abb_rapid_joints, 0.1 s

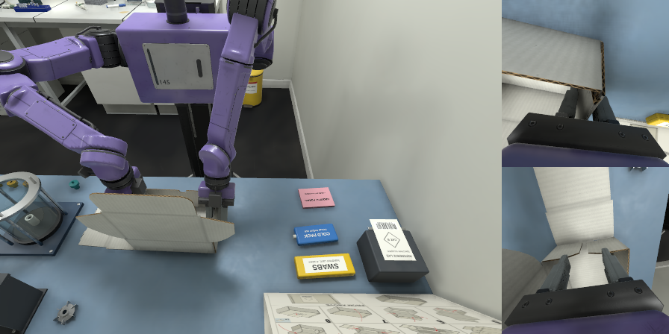R joints 101 28 70 92 -54 -89 0, 515 -85 89, 1 0 -100, -100 3 -1, 60. L joints 134 -3 16 112 -107 -14 121, 529 127 35, 45 -5 -89, 4 100 -3, 29. Torso joints 700. Base. Camera 883 211 655, -68 2 -73, 1 100 2
T_ROB_R: MoveAbsJ [101.0,27.8,70.1,92.3,-54.5,-89.2,-0.2], vmax, fine, tool0;
T_ROB_R: g_MoveTo 59.9;
T_ROB_L: MoveAbsJ [133.6,-3.3,16.1,111.8,-106.9,-14.5,121.4], vmax, fine, tool0;
T_ROB_L: g_MoveTo 28.9;
Set_torso [700.4];
Set_base [0.0,0.0,0.0];

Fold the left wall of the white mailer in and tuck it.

T_ROB_R: MoveAbsJ [100.1,27.4,69.9,91.2,-54.7,-88.8,-1.1], vmax, fine, tool0;
T_ROB_R: g_MoveTo 60.4;
T_ROB_L: MoveAbsJ [133.1,-5.9,14.8,110.8,-107.0,-14.0,122.4], vmax, fine, tool0;
T_ROB_L: g_MoveTo 0.0;
